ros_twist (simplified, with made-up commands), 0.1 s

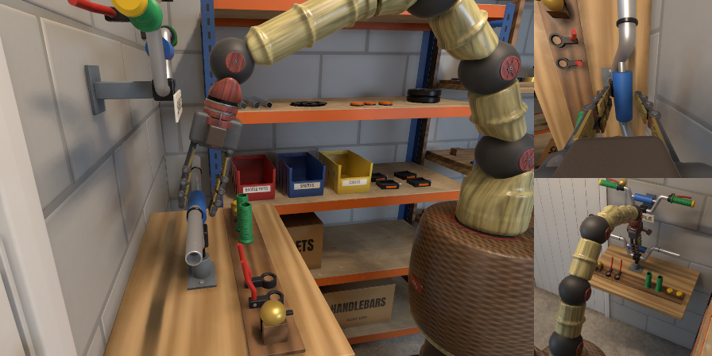R 764 148 179, 28 4 -96, 95 16 28, 48. Base. Camera 639 767 435, -2 -95 -32, -100 2 0

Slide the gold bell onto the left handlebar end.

twist: {linear: {x: -0.030, y: -0.005, z: 0.106}, angular: {x: 0.06, y: -0.03, z: 0.00}}
gripper: {position: 0.060}
cmd_vel: {linear: {x: 0.000, y: 0.000}, angular: {z: 0.00}}
